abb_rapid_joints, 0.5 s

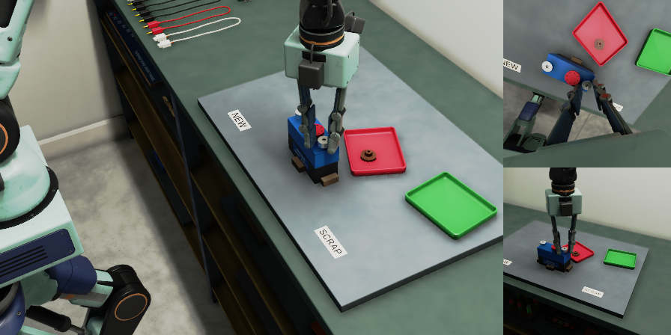R joints 2 28 -20 99 11 56 118, 505 -147 112, 0 0 -100, 58 -81 0, 26. Torso joints 282. Base. Camera 78 -808 761, 31 68 -67, 88 -47 -7
MoveAbsJ [1.9,27.5,-19.9,98.5,10.9,55.8,118.4], vmax, fine, tool0;
g_MoveTo 26.5;
Set_torso [281.9];
Set_base [0.0,0.0,0.0];

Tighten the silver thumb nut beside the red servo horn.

MoveAbsJ [10.7,27.4,-8.7,97.1,4.7,55.8,69.2], vmax, fine, tool0;
Set_base [0.1,0.0,0.0];
